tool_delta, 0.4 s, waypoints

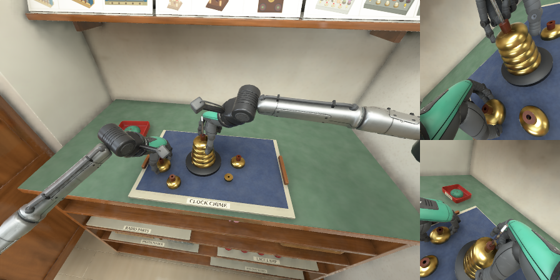R -18 366 395, -27 96 -8, -30 0 95, 53, tips 15 1 125, 15 93 125, 6 44 74, -10 40 66, -22 39 60. L -162 448 368, 0 100 0, -30 0 -95, 51, tips 15 -11 124, 24 -76 126, 6 -77 125, -10 -43 56, -22 -41 51. Base. Camera 484, 0 68 74, 100 -1 0

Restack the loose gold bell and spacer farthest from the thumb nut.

R442495467500500500493t500504500i500495500m500500500r500500500l500500500 L519487419500501500486t503468494i498518496m500511497r500501500l500500500 B500500500
